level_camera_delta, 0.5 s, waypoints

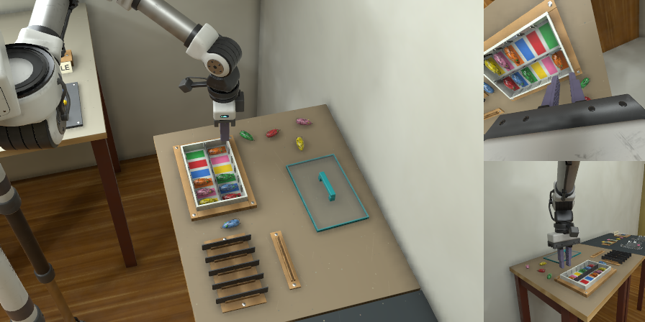R -36 1004 953, 0 100 0, -5 0 100, 20. Base. Camera 1071, 0 76 65, 100 0 0

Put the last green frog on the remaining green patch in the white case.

R554519542500574500510 B500500500
